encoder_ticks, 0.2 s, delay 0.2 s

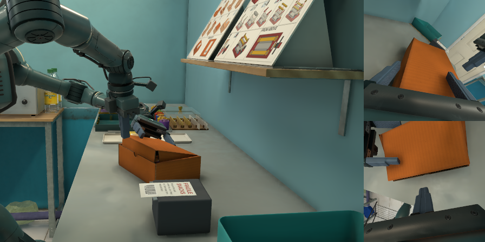R joints 117 28 -118 102 -67 58 39, 464 -62 134, 9 23 -97, 42 -89 -18, 0. L joints 64 39 -79 76 -29 40 -63, 569 53 84, 21 -94 -26, -87 -30 40, 110. Torso joints 324. Base. Camera 442 -1030 361, 18 96 -19, 98 -18 4
3379,2372,706,3203,1286,2710,2492,0,2780,2494,1152,2915,1713,2506,1331,110,324,0,0,2048

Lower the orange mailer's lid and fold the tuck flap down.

3334,2387,685,3262,1185,2568,2544,0,2806,2507,1114,2939,1691,2475,1396,110,323,0,0,2048
